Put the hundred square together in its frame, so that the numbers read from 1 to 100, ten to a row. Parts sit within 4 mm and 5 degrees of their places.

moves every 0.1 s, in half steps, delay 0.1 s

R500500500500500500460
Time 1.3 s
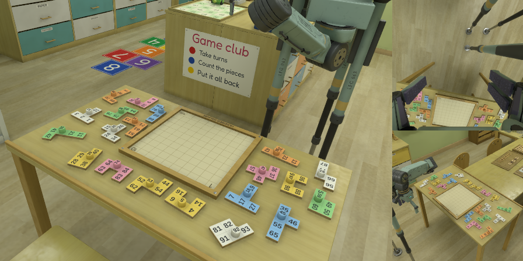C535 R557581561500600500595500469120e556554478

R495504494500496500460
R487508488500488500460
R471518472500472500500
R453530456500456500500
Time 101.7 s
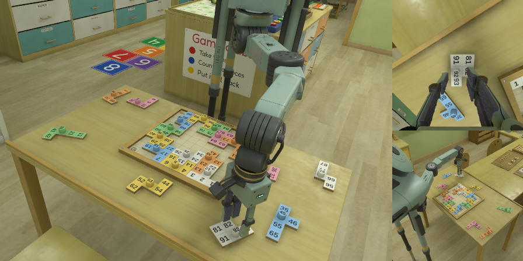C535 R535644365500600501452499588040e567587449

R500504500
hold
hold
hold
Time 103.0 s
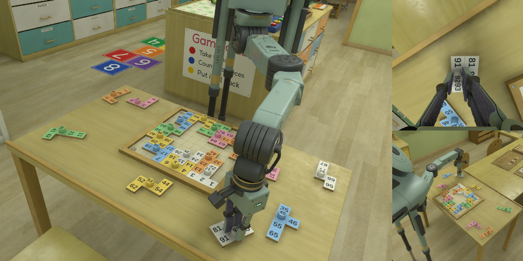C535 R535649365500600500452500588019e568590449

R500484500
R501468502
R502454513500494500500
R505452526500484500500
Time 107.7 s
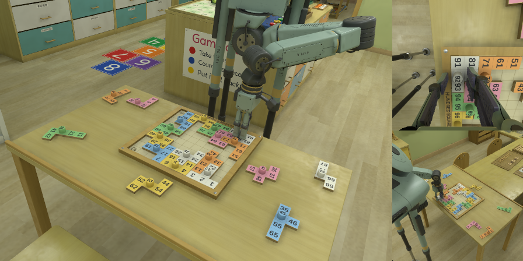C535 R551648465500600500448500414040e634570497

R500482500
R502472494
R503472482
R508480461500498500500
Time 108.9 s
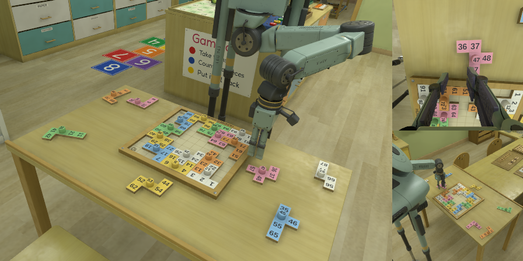C535 R559642429500600501454501411040e627572485

R510510453
R506512475
R501512490
R501508498
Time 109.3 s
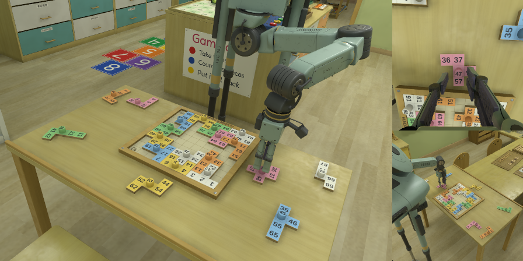C535 R560644420500600501456500410040e626574482

hold
R500500500
hold
hold
hold
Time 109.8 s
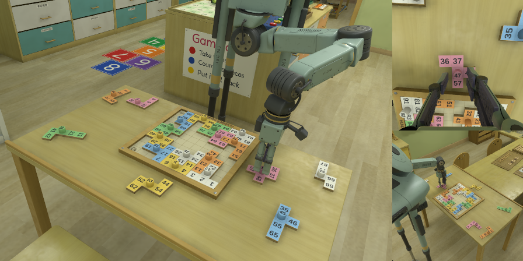C535 R560645420500600500456500410040e626574482

R500516500500498500473
R498532499500496500500
R498528499
hold
hold
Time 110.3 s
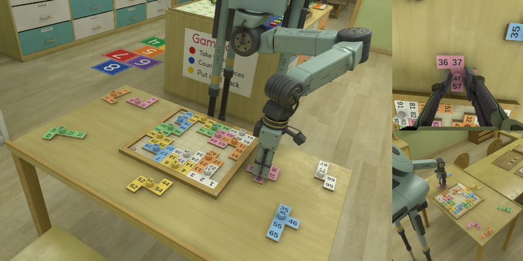C535 R560649420500600500457500410024e625576481

hold
hold
R500498500500500500492
R500484500
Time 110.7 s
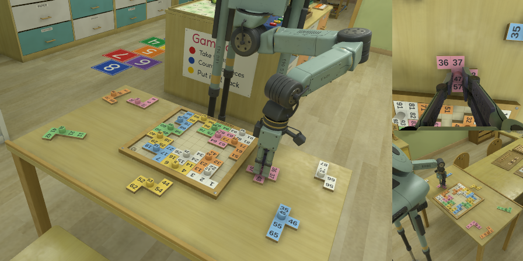C535 R560649420500600500457500410019e625576481

R499468502500502500500
R490456505500508500500
R476454511500518500500
R451464525500538500500
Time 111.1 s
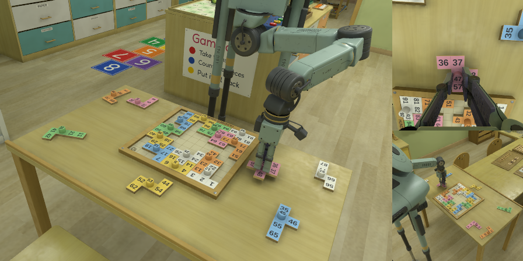C535 R560644420500600500455500411019e625573482

R430480538500556500500
R415494546501568498500
R408498548502572501500
R401500552502578501500e459514454
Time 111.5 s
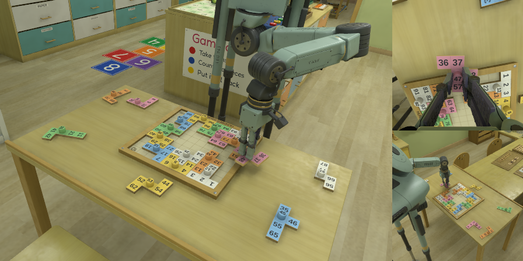C535 R547639427500600499427500431019e621571478

R403502550502576501500e456516453
R403500550500576500500e449510453
R401500552500578500500e442510451
R405500551499574502500
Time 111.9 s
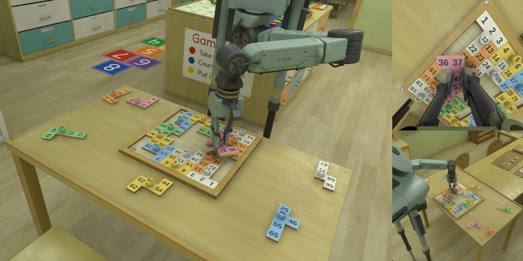C535 R524638439501600500401501487019e608574466

R403502550501576502500
R416502544502566501500
R428502537502558501500
R451508525499540502500
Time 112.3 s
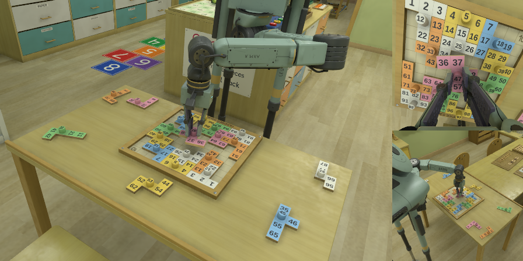C535 R506639449501600500407501537019e594575458

R468512517499526502500
R485510508
hold
R500500500500500500500
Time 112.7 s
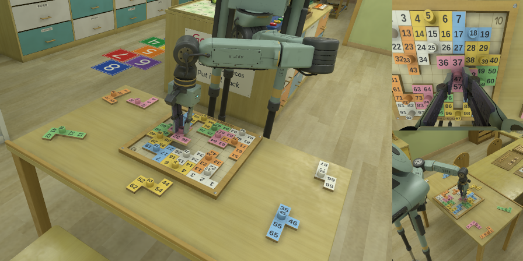C535 R500641453500600500414500552019e590576456

hold
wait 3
R500514500500502500500
R500528500
R500530500500502500500
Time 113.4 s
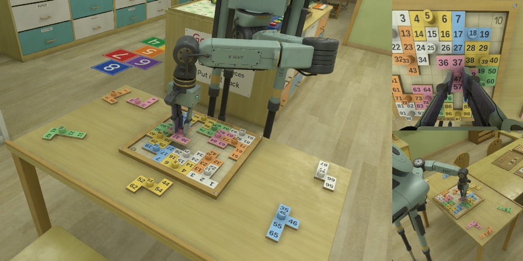C535 R500641453500600500415500552019e590577456

R500522500
R498516499
R496514499
hold
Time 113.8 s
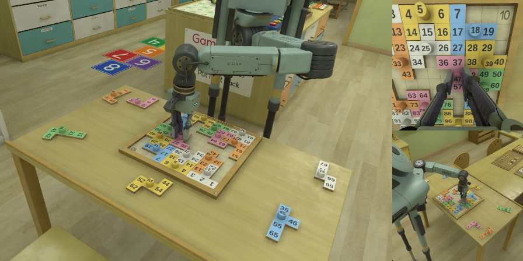C535 R500647453500600500415500553019e590579455

hold
hold
R500502500500502500521
hold
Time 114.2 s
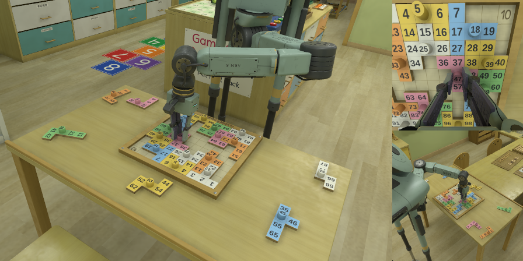C535 R500648452500600500415500553019e589580455

hold
hold
hold
hold
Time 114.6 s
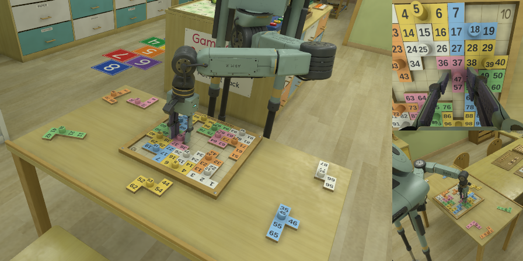C535 R499648452500600500416500553040e589580455

R500492500
R500480500
R496472505500502500500
R488472513500506500500
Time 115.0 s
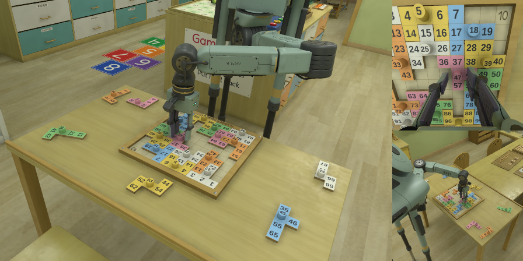C535 R499644453500600500416500554040e589578455

R473480527500512500500
R455490545500522500500
R440498559500530500500
R432502567500534500500
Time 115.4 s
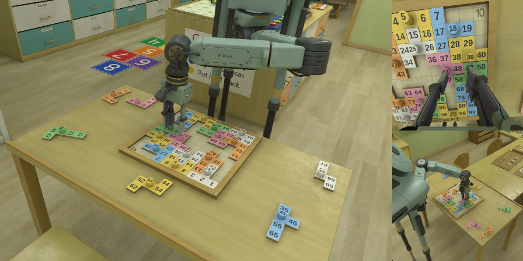C535 R493642460500600500422500563040e584577454

R427500570500538500500e412508480
R427500570500538500500
R426500572502536501500
R428502572502536501500
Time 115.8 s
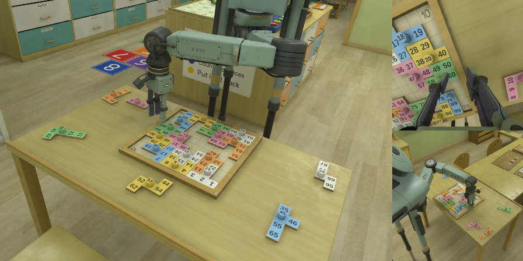C535 R478642474501600500442501581040e567577450

R428500572501536502500
R426500572499538502500
R424500571499538502500
R426500572500536500500
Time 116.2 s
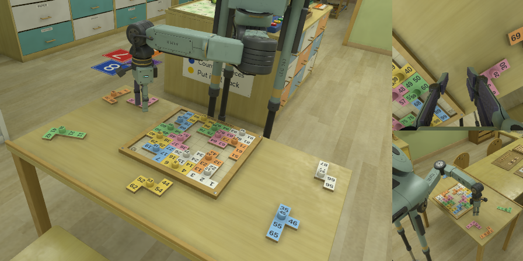C535 R463642489500600500465500594040e547577450

R426500574502536501500
R426500574502538501500
R429500570499538502500
R426500572499538502500
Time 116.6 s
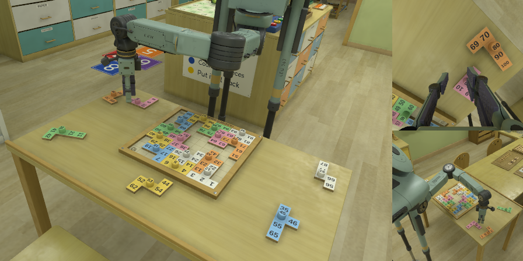C535 R448642504501600500491500600040e527578455

R432500567499534502500
R440500561502530501500
R453504546502524501500
R468510530499516502500
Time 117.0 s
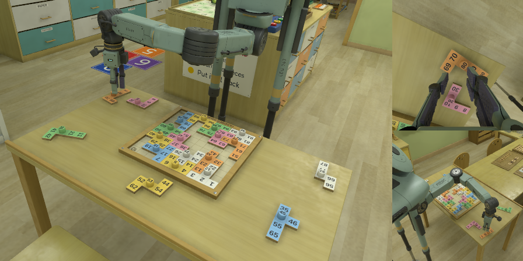C535 R435642518501600500514500599040e509579464

R483512516499508502500
R494512507
R500508500
hold
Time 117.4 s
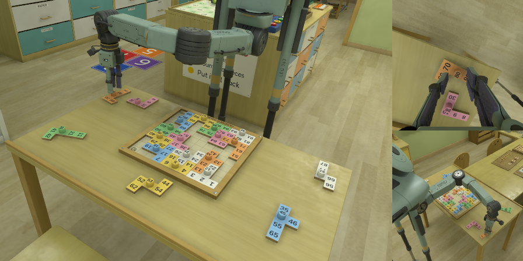C535 R432645521500600500519500598040e504580467

hold
R500500500
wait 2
R500518500500498500473
R498532499
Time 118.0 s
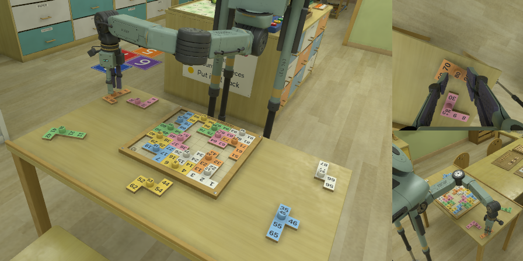C535 R432645521500600500519500598040e504581467

R500528500500498500500
hold
hold
hold
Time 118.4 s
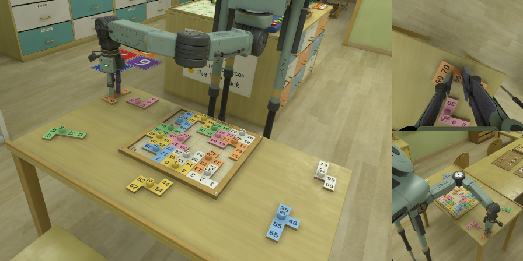C535 R432649521500600500518500598019e504583467

hold
R500496500500500500492
R500484500
R501470498
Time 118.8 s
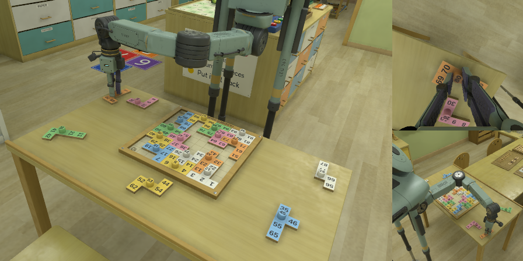C535 R432649521500600500518500598019e504582467

R511456493e512486493
R523452486500498500500
R548464471500496500500
R569480458500494500500
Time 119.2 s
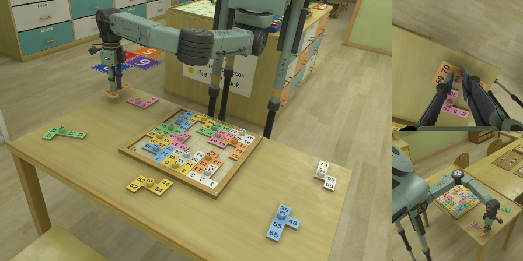C535 R435640519500600500517500599019e509579464

R587492447501494498500
R592498444501494498500
R597500441501492498500
R597500441501492498500
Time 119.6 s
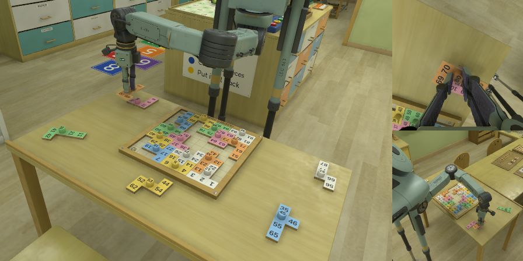C535 R450638509499600500513500599019e524577456

R598500440501492498500
R599502442501492498500e619508479
R599502440501492498500e623512487
R594500443501494498500e620510496
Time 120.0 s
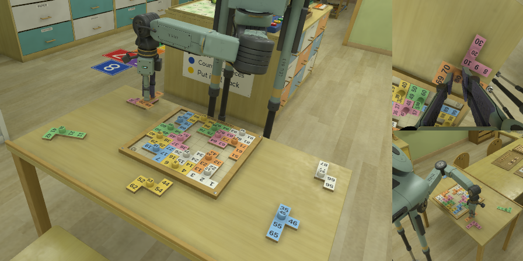C535 R470639497499600500508500600019e548578450

R585500448501494498500e607508505
R573504457499494498500
R553510468
R533512481500498500500
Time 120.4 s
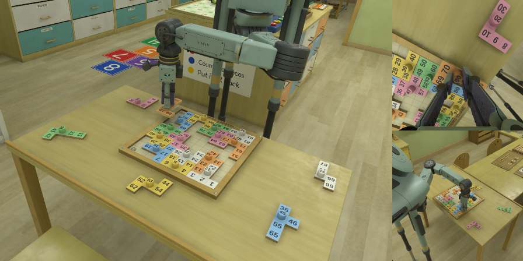C535 R489639485500600500503500600019e574580451

R513508491
R503504497
hold
hold
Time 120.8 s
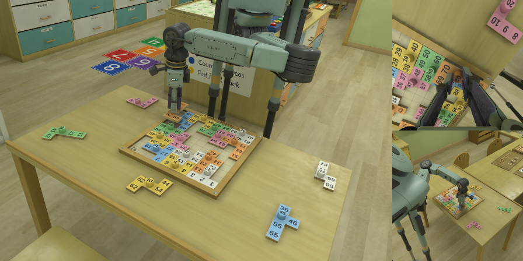C535 R492641483500600500502500600019e577581451

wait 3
R500514500
R500528500
R500532500
R500524500
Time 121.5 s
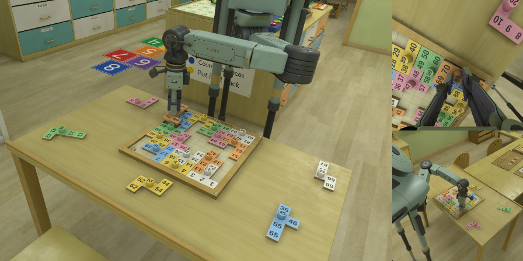C535 R492644483500600500502500600019e576583451

R499516502
R499512502
R500508500
R500504500500500500500
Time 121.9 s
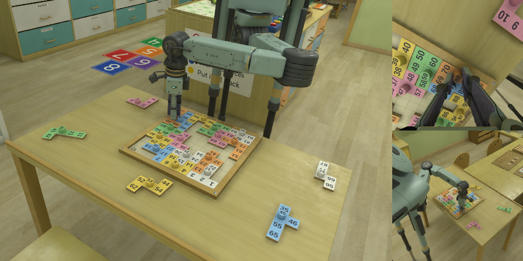C535 R492647483500600500502500600019e576584451

hold
hold
R500500500500500500521
hold
hold
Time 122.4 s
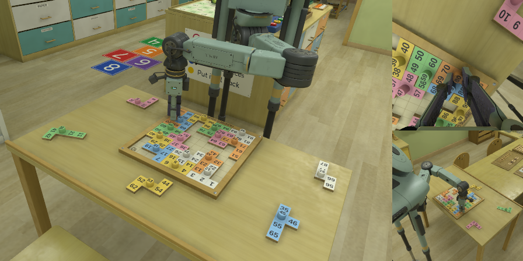C535 R492648483500600500502500600023e576584451

hold
hold
hold
R500494500
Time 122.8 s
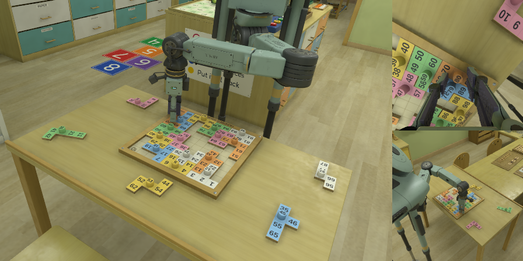C535 R492648483500600500502500600040e576584451

R500482500
R495472503500502500500
R487472509500506500500
R468480522500514500500
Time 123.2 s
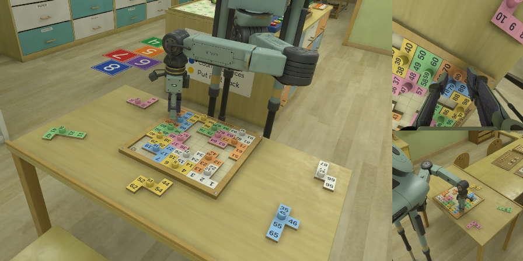C535 R492645484500600500503500600040e576583451

R447490538500522500500
R430498552500530500500
R423500556500532500500
R418500559500534500500e387502501
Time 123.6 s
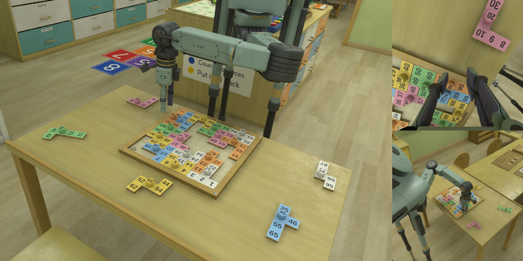C535 R482642491500600500517500598040e562581449

R413500561500536500500e383504509
R420502557500534500500e393510514
R431502550499530502500e411506517
R446504540501524502500
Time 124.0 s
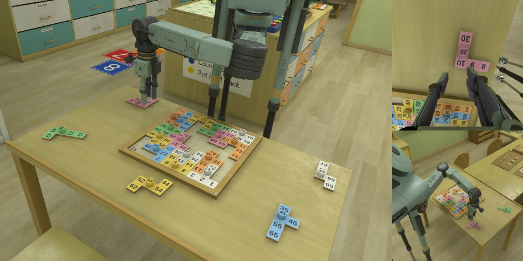C535 R463642504501600500543500590040e534582452

R465510525501514502500
R481512513499508502500
R492512506
R498508501
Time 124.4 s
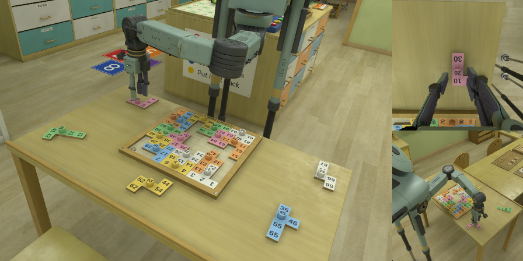C535 R457644509500600500552500586040e528583454

hold
hold
hold
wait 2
R500516500500500500473
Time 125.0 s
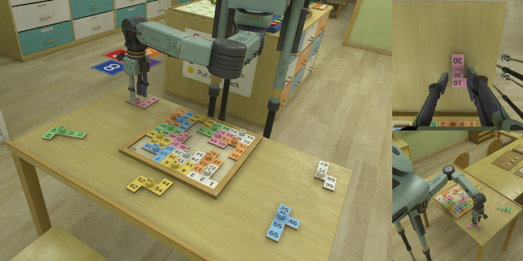C535 R457645509500600500552500585040e528583454

R500530500
R499526502
hold
R500502500
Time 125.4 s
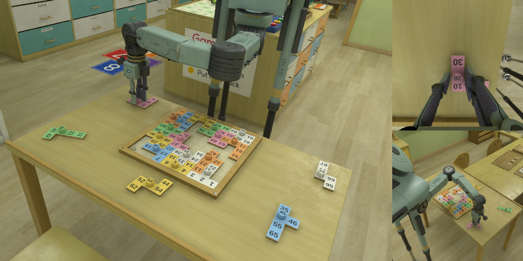C535 R457649509500600500552500585024e528585454

hold
hold
R500498500500500500492
R500484500
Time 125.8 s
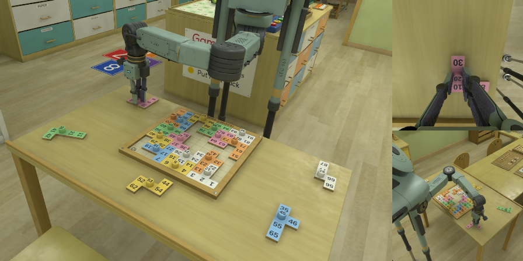C535 R457649509500600500552500585019e528585454

R501468498500502500500
R502456488500508500500
R504454474501518498500
R509464448501536498500
